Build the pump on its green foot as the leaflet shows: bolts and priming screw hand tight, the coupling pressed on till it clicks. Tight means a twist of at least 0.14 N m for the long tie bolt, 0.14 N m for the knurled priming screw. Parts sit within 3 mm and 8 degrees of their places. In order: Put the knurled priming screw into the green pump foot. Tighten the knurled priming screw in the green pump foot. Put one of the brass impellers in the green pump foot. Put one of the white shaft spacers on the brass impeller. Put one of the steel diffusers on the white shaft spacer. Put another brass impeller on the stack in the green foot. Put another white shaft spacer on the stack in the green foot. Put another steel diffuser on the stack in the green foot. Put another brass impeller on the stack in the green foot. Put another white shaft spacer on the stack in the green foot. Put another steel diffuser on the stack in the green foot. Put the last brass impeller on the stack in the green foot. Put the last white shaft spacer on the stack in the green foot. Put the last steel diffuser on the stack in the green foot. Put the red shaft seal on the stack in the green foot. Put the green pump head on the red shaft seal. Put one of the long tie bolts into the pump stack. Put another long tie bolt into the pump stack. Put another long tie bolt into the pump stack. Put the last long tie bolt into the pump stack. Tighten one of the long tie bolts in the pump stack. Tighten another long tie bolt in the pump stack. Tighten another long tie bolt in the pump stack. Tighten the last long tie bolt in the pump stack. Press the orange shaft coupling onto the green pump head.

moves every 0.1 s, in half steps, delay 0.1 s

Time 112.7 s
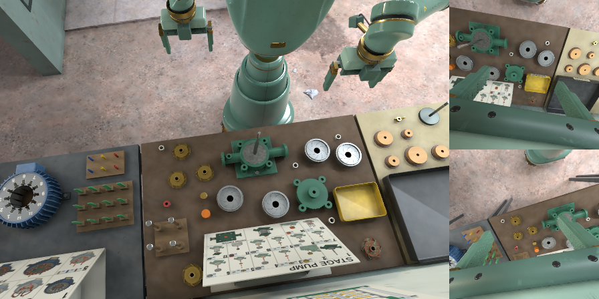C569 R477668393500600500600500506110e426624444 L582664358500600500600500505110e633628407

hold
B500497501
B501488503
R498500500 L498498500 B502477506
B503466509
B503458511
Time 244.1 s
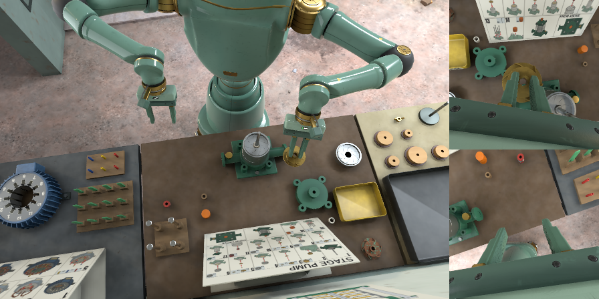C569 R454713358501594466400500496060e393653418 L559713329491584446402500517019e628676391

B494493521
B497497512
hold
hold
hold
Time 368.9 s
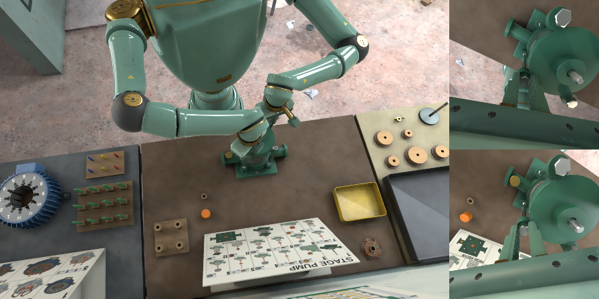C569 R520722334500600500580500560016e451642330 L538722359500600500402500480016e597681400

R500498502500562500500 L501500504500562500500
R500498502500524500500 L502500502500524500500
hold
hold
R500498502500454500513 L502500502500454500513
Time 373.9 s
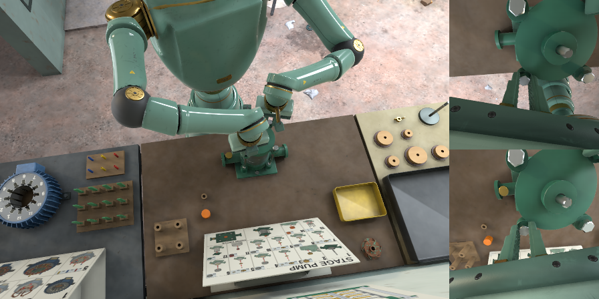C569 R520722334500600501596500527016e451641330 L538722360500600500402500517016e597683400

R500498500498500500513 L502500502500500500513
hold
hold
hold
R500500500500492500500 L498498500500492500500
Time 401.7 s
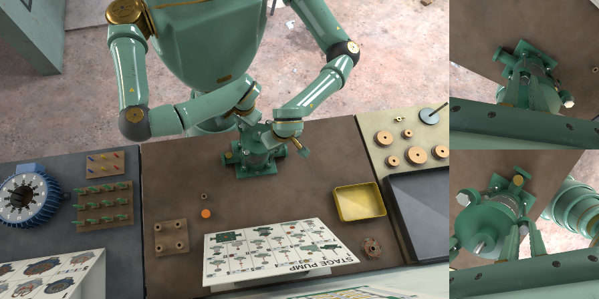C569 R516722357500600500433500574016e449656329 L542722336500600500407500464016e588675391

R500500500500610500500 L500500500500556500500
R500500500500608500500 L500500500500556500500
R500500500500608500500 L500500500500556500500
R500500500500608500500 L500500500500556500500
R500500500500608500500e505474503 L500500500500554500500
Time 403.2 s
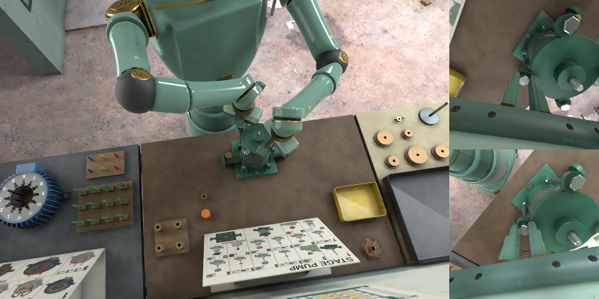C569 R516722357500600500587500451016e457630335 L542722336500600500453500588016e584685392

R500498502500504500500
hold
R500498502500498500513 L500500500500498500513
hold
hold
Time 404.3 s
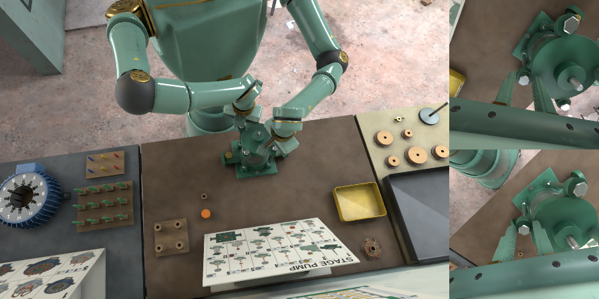C569 R516722357500600500599500488029e455635333 L542721336500600500444500583029e584684392

R500500500500384500500 L500500502500472500500
R500500500498384502500 L500498502500472500500
R500500502498384502500 L500498502500470500500
R500500502500386502500 L500500502500470500500
R498500500500386500500e486544491 L500500500500472500500
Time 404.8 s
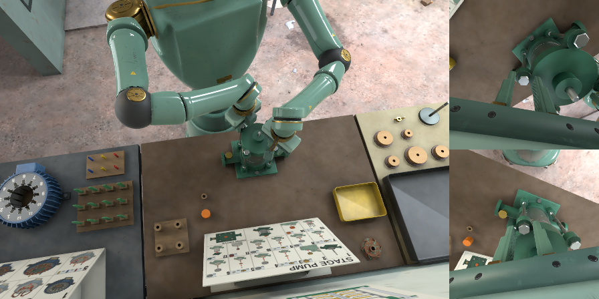C569 R516722357500600500560500580029e452645330 L542722336500600500424500565029e586682391

R498500500500386500500 L500498500500472500500
R500500500500384502500 L500498500500472500500
R502500502500386502500 L500498500498472500500
R500500502500386500500 L502500502500472500500
R498500500498384500500 L500500502500472500500
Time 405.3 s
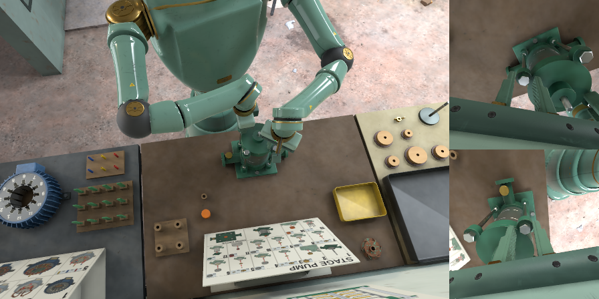C569 R516722357500600501461499592029e449655329 L542722336500600500410500544029e587680391

R498500500498384500500e496538501 L498500502500472500500
R500500502500386502500 L500498500500472498500e498498500
R500500502500386502500 L500498500500472500500
R500500502500386502500 L500500502500472500500
R500500500498386500500e497538505 L500500502500472500500
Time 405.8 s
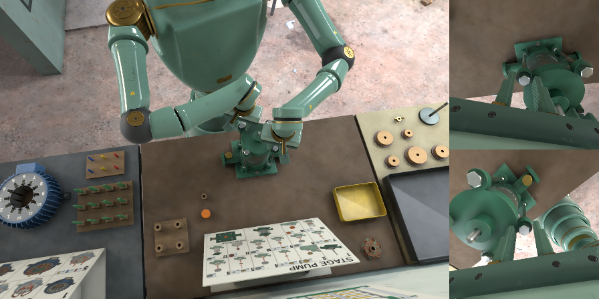C569 R516722357500600500401500512029e449663329 L542722336500600500402500520029e587679391

R500500500498392500500 L500498502500472500500
R500500500500430500500 L500498500500482500500
hold
R500500500500496500500
R500500502500500500471 L498498502500500500471
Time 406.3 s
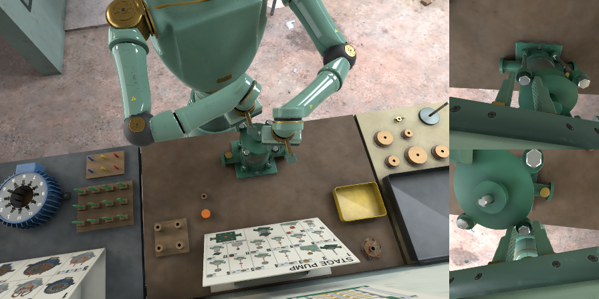C569 R516722357500600500412500453029e448668330 L542722336500600500400500504029e587678391

L498498502
hold
hold
R498498502498508500500 L500500502500504500500
R498498502498546500500 L500500502500514500500
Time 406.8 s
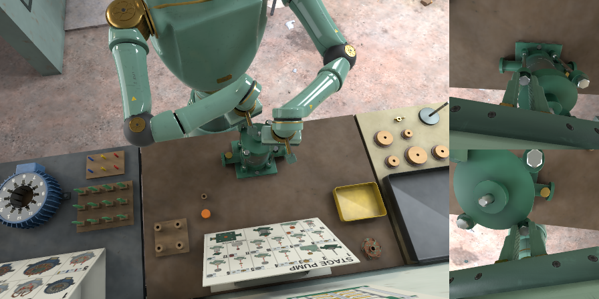C569 R516722357500600500412500453016e448668330 L542721336500600500400500504016e587678391

R500498502500586500500 L500500502500524500500
R500498502500606500500 L500500502500530500500
R500498502500610498500e503472496 L500500502500532500500
R500498502500612498500 L500500502500532500500
R500498502500612498500 L500500502500532500500
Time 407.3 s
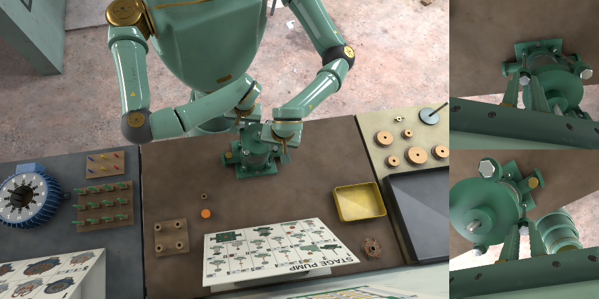C569 R516722357500600500405500531016e449661329 L542722336500600500404500527016e587680391

R502498502500610498500 L500500500500534500500
R502498502500610498500 L500500500500534500500
R502498500500610498500 L500500502500532500500
R502498500500612498500 L500500502500532500500
R502498500500612498500 L500500502500532500500
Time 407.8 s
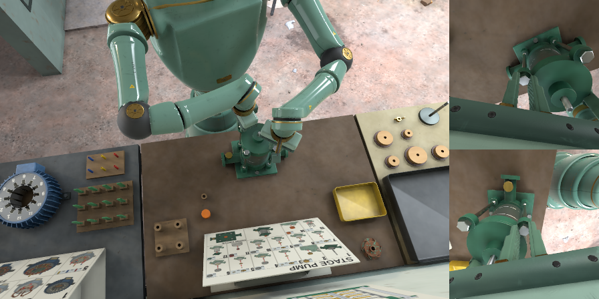C569 R516722357499600500475500597016e450651329 L542722336501600500415500553016e586682391

R502498500500612498500e504472503 L500500500500534502500
R502498500500610498500 L500500500500534502500
R502498500500610498500 L500500500500534500500
R502498500500610498500 L500500502500534500500
R502498498500612498500 L500500502500534500500
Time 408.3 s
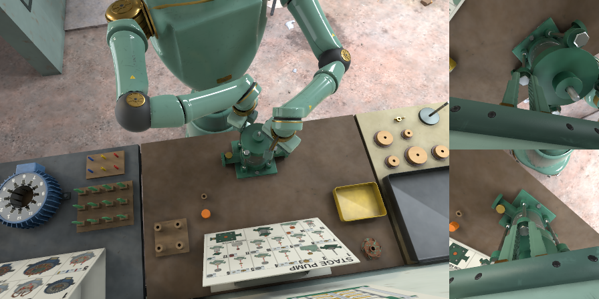C569 R516722358500600501568500573016e452643330 L542722336500600500434500575017e585684392

R502498498500612500500 L500500502500536500500
R500498500500606500500 L500500500500532500500
R500498502498570500500 L500500500500522500500
hold
R500496500500506500500
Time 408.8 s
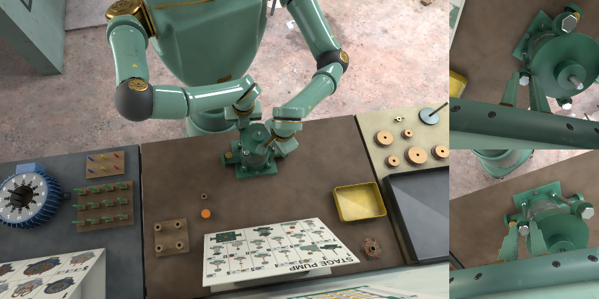C569 R516722357500600500600500502019e455636332 L542722336500600500453500588018e584685392

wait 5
R500494500
hold
hold
R502494500500500500512 L500500500500500500512
hold
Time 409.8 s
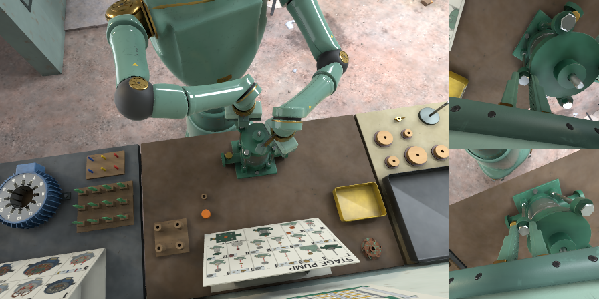C569 R516722357500600500600500501021e455636332 L542722336500600500453500588018e584685392

hold
R498500502
R498490502 L500488502
R495474503 L502472500e501484494
R489454496500496500500 L514452503
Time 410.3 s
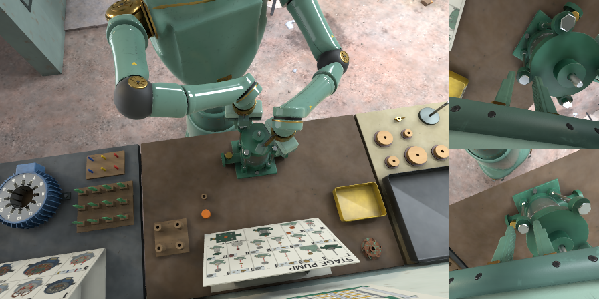C569 R516719357500600500600500501031e454634333 L542719336500600500453500588030e585683391

R480440479500490500500e459472500 L531438510
R471442455500482500514e440484494 L557442522
R460462426500472500500e425502488 L580460537
R454484409500464502500e425520486 L594476548
R452500406500462502500e429532487 L599480553502500500500
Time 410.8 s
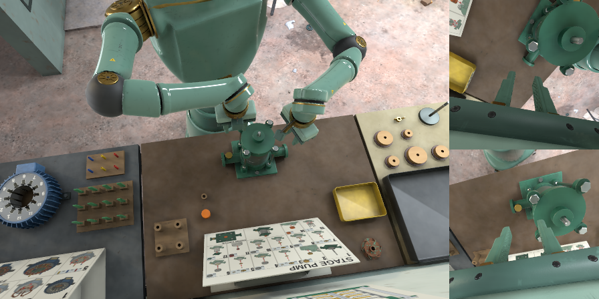C569 R508708343501600501598499521045e438632331 L558707342500600499453501588030e598675399

R453516411498462502500e443544488 L598482551
R456536417498462502500 L592484550
R461554424500462502500 L573486540
R463572431500462502500 L552492527
R465582433498462502500 L530494514
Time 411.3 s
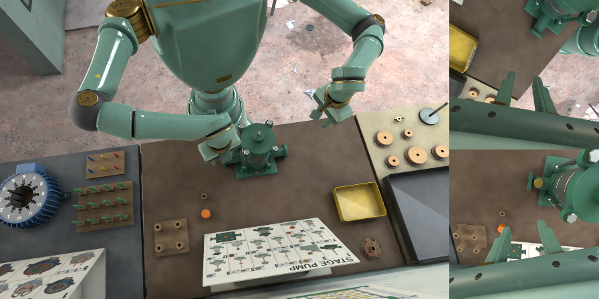C569 R497718322500600501585499553045e426645329 L578704353500600499454500589030e611672414

R466586436498464500500
R466588436498464500500
R466588436498462500500 L500500502
R468588436498462500500
R468588438498462502500
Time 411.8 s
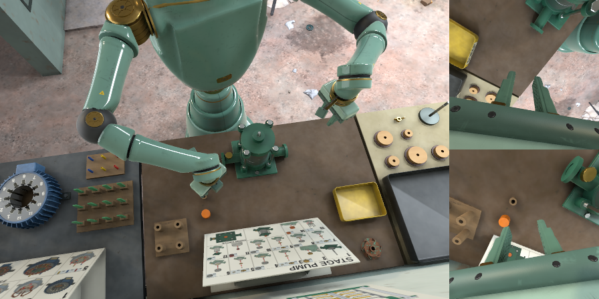C569 R489741305500600501562499578045e423662329 L580703354500600500454500589030e612672415

R470586441498464502500
R471580443498466500500
R477564452498472500500
R484546468498480500500
R493524482498490500500
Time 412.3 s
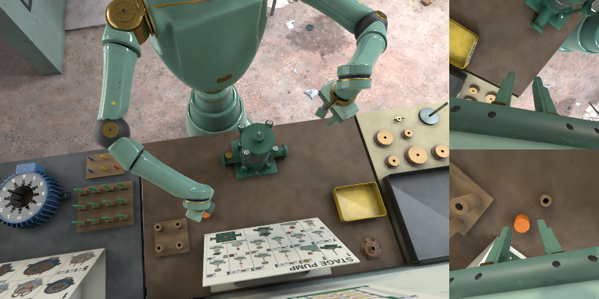C569 R482759292500600501539499592045e427675331 L580703354500600500454500589030e612672415

R497510493498496500500
hold
hold
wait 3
R502500502
R502502502
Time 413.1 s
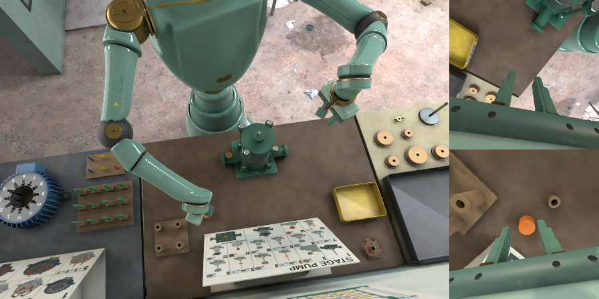C569 R481761291500600500537500593045e428676331 L580703354500600500454500589030e612672415

hold
R500500500
hold
R500500500
R508508500
R515520497
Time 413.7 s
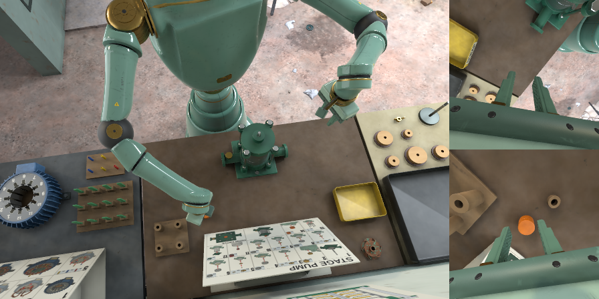C569 R482761291500600500538500593045e429677331 L580703354500600500454500589030e612672415

R515528499
R506530499
R502528500
R500522500
R500514500
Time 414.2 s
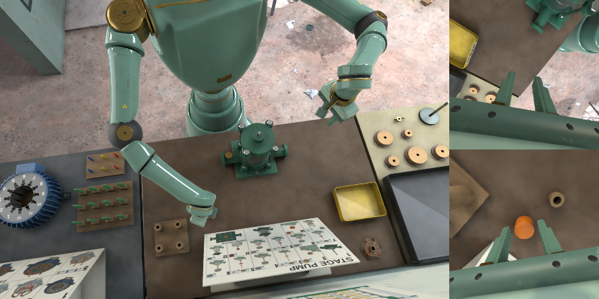C569 R484769291500600500538500593045e434681332 L580703354500600500454500589030e612672415

R500508500
R500504500
hold
hold
R500498500500500500460
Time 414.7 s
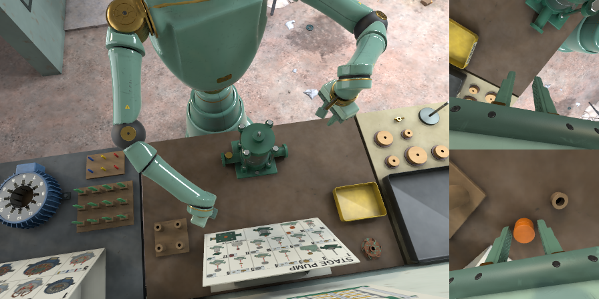C569 R484770291500600500538500593045e434682333 L580703354500600500454500589030e612672415

R500498500500500500460
R500498502500500500460
R500498502500500500490
R500496500500500500490
R500482500500500500490
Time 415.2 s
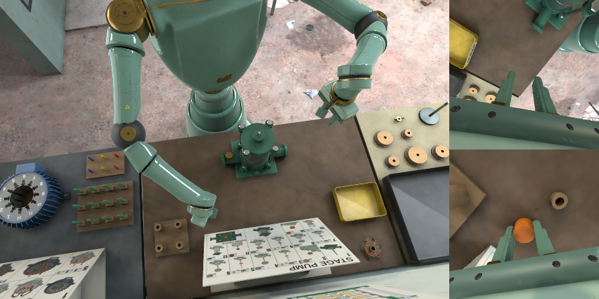C569 R484770291500600500538500593031e434682333 L580703354500600500454500589030e612672415

R502464502
R504436509500496500500e475458484
R513414517500492500500e471444484
R524404532502484500500
R536408544502478500500
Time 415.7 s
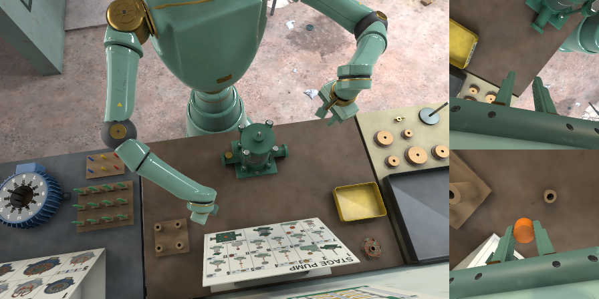C569 R486756293500600499534501594031e428672330 L580703354500600500454500589030e612672415

R542412554502474500500
R544414554502472500500
R546416555502470500500
R546416555502470500500
R545414556500472500500
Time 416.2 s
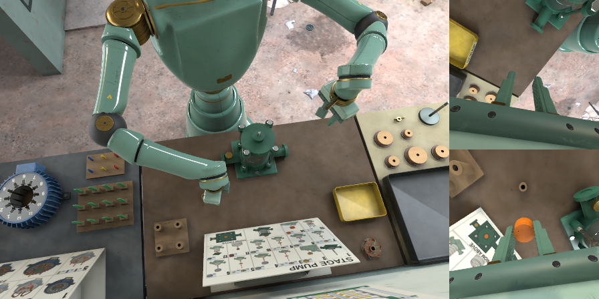C569 R497733306500600500510500600031e429660328 L580703354500600500454500589030e612672415

R543414556500472500500
R545416556502472500500
R549422559502472500500
R556432567502470500500
R558446573500468500500
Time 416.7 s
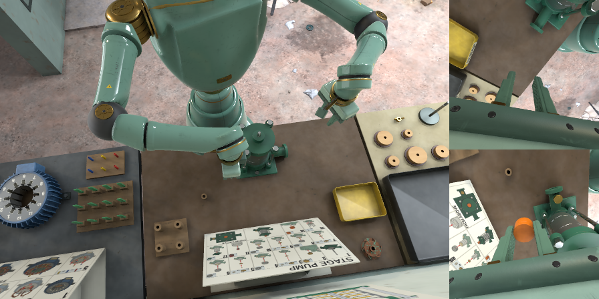C569 R509712321500600500485500599031e437648328 L580703354500600500454500589030e612672414

R563464579500470500500
R565480581500472500500
R563494579502472500500
R557500569500476498500
R540502551500484498500
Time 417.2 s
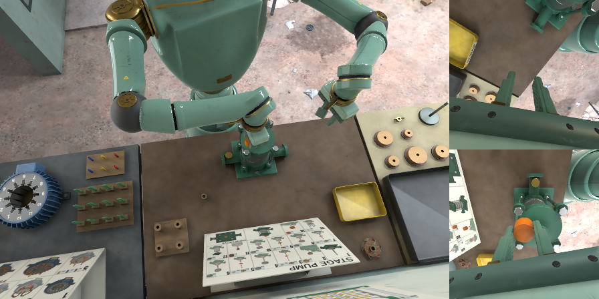C569 R525706341499600500459499591031e454645330 L580703354500600500454500589030e612672414

R524500534500490500500
R511500517500494500500
hold
hold
hold
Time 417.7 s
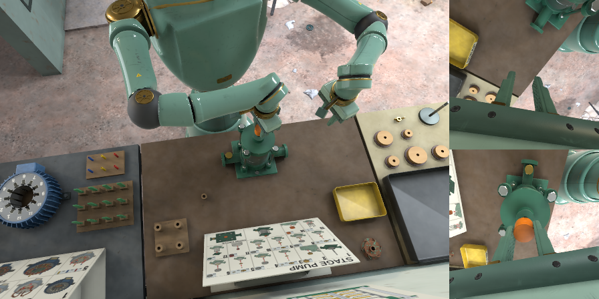C569 R530707347500600500453500588031e458645332 L580703354500600500454500589030e612672415

hold
R500502502
R499506504
R499508504
R500510502
R500514502
R500516502
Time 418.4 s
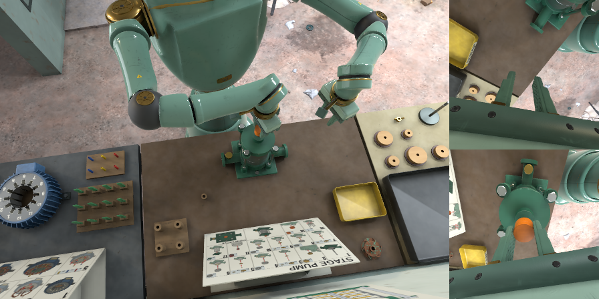C569 R530709347500600500453500588031e458647331 L580703354500600500454500589030e612672415

hold
hold
hold
R500508502
R500516502
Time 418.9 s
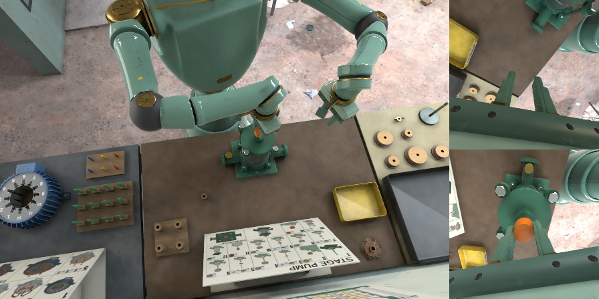C569 R530711348500600500453500588031e459648331 L580703354500600500454500589030e612672415

R498522502
R498524502
R498524502502500500500
R498526502
hold
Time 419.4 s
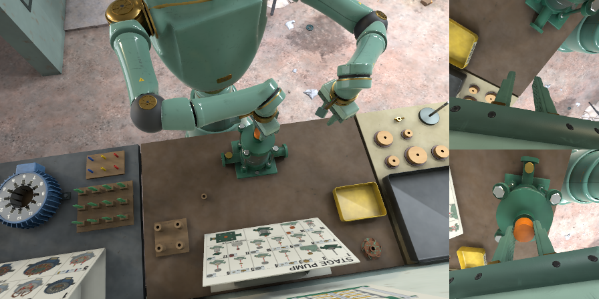C569 R530713348500600500453500588031e459650331 L580703354500600500454500589030e612672415

hold
R498510502
R498502502
R498500502
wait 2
R498496502
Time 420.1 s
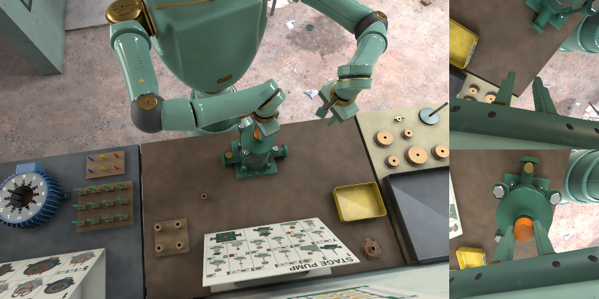C569 R530713348500600500453500588031e459650331 L580703354500600500454500589030e612672415

hold
R498494502
hold
hold
R498494502500500500514
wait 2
R500498500
R500492500
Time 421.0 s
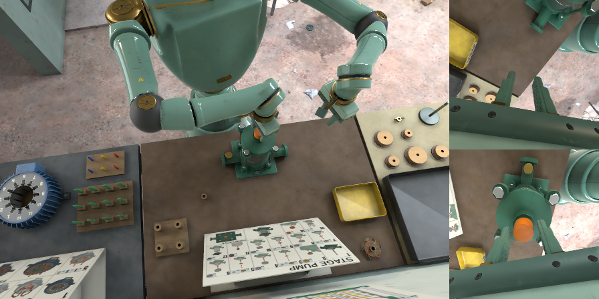C569 R530713348500600500453500588045e458649331 L580703354500600500454500589030e612672415

R500474500
R488458500
R466450497
R437460491
R411478487
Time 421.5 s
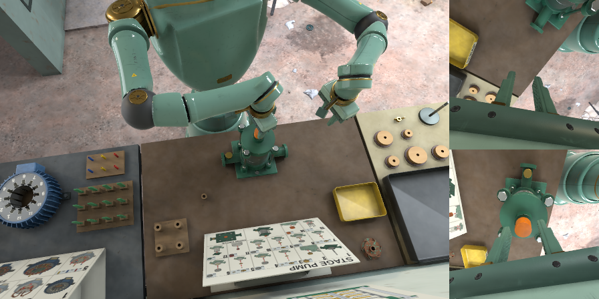C569 R523704347500600500453500588045e451643330 L580703354500600500454500589030e612672415

R393494486
R386500486
R386502486
R389500485
R391500485
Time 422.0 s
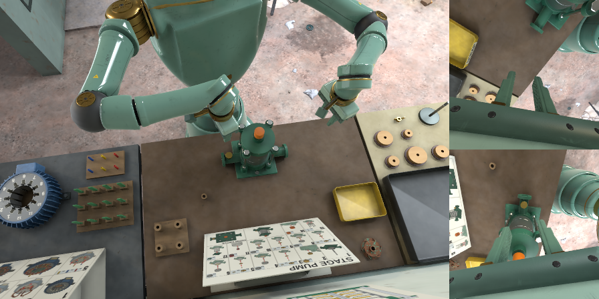C569 R495703342501600500453500588045e422643329 L580703354500600500454500589030e612672415

R397502487
R416502491
R442502494
R468500495
R488500498
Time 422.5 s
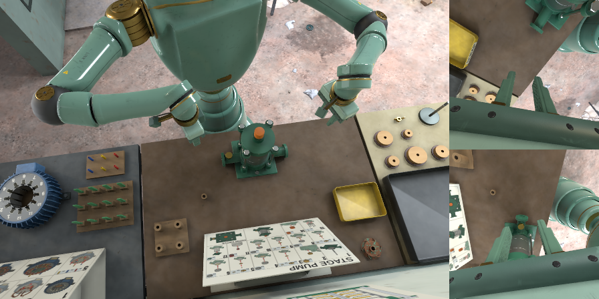C569 R476703340501600500453500588045e403645335 L580703354500600500454500589030e612672415

hold
hold
hold
hold
hold
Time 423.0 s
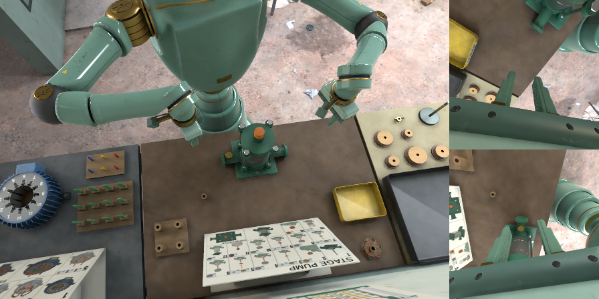C569 R476703339500600500453500588045e403645335 L580703354500600500454500589030e612672415

hold
hold
hold
hold
hold
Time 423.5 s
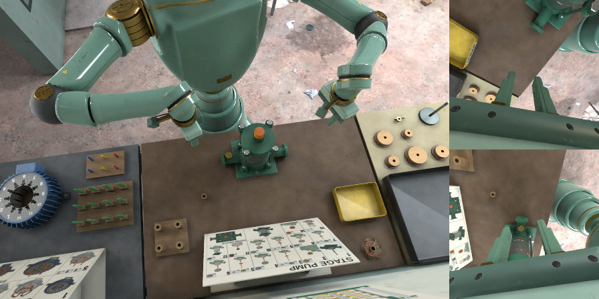C569 R476703339500600500453500588045e403645335 L580703354500600500454500589030e612672415

done
